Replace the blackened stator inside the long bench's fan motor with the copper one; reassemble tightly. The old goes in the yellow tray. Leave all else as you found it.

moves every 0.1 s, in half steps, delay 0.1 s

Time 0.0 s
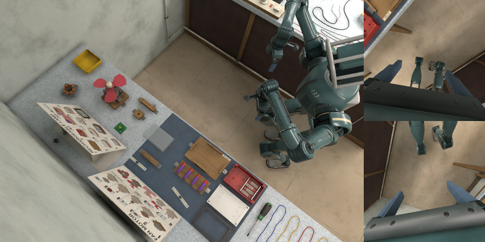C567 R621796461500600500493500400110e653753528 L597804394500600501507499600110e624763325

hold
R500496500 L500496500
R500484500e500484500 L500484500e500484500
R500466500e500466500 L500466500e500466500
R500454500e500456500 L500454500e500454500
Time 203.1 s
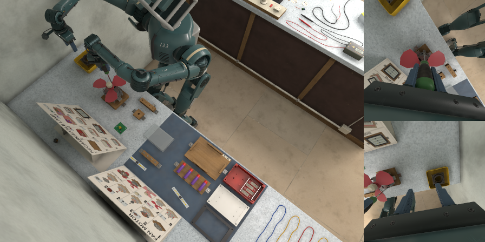C567 R351790481500600500424500565056e377749550 L398799452500600500597500476029e455752404

L500504500502624499500
L502504499500624500500e497514497
L502504499502622499500
L499504498502614499500
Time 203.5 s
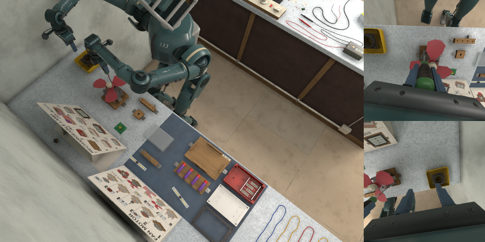C567 R351790481500600500424500565056e377749550 L398799452500600500543500410029e454755404

L499504498502574499500
L500504500500530500500
hold
hold
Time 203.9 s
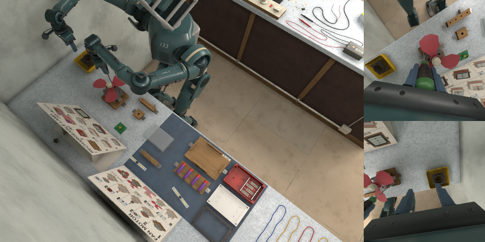C567 R351790481500600500424500565056e377749550 L398799452500600499512500401029e454757403

L499498498502486499500
L500494500500466500500e506488498
L498494501500430500500
L498498501500398500500
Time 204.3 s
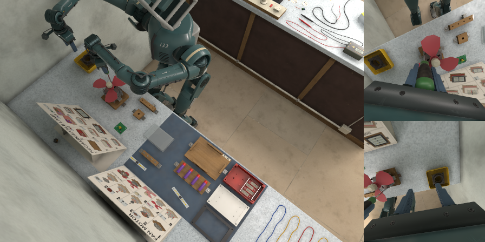C567 R351790481500600500424500565056e377749550 L398799452500600500538500408029e454755404

L498500501500382500500e502488501
L500500500498378501500
L500498500498376501500e505480503
L500500500500378500500
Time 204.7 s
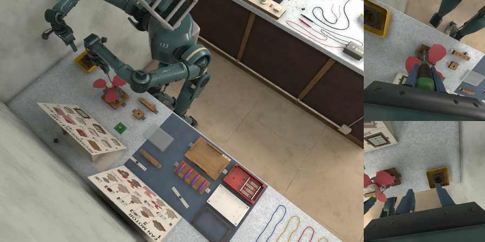C567 R351790481500600500424500565056e377749550 L398799452500600500596500471029e455752404

L498498499500378500500e505482503
L498500499500378500500
L498500501500378500500e505480505
L500500500500378500500
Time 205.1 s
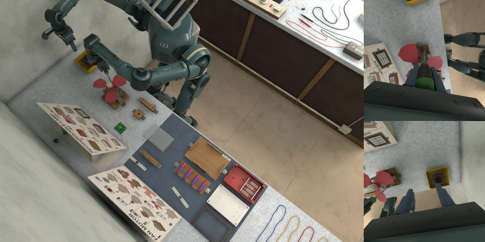C567 R351790481500600500424500565056e377749550 L397799452500600500583500556029e456749405

L499498498498378501500
L499500498498378501500e506478507
L500500500500378500500
L502498499500378500500e508476506
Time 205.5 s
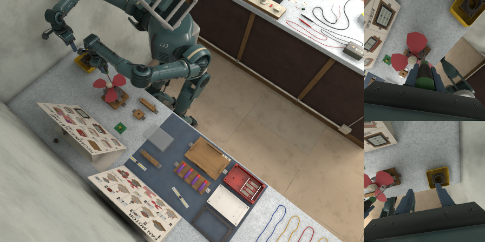C567 R351790481500600500424500565056e377749550 L397799451500600500508500600029e457744406

L501498498500376500500
L499500498501378502500e508474508
L501500498498378501500
L502500499500378500500
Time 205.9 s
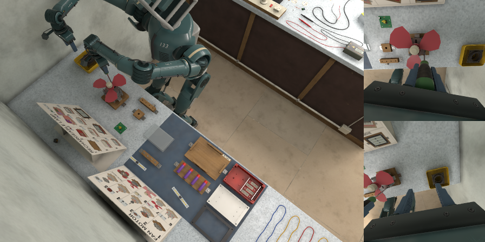C567 R351790481500600500424500565056e377749550 L398799451500600500427500568029e459739408

L501500502500378500500e508472516
L502500499500382500500
L502502499498400501500
L500506500500434500500
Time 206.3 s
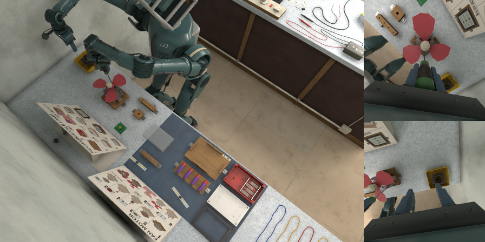C567 R351790481500600500424500565056e377749550 L398799451500600500400500492029e460734411

L500506500500508500500
L500504500500578500500e496514491
L498504501500614500500
L498504501500622500500
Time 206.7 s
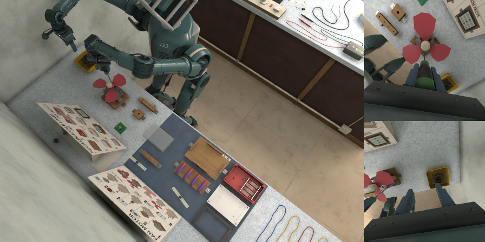C567 R351790481500600500424500565056e377749550 L398799451500600500404500528029e459737409

L498504499502624499500e492528486
L498504499502624499500
L498504501500624500500
L498504501500624500500e493524489
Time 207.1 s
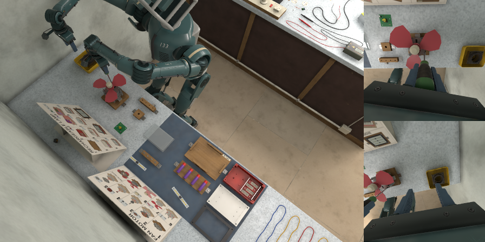C567 R351790481500600500424500565056e377749550 L398799451500600500461500592029e458742407

L498504501502624499500
L498504501502622499500
L500504500500622500500e496520493
L500504500500624500500
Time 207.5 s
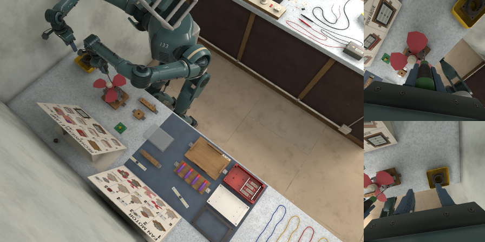C567 R351790481500600500424500565056e377749550 L398799452500600500546500589029e456747405

L500504500500624500500
L500504500502624499500e495520495
L500504500502624499500
L500504500500622500500
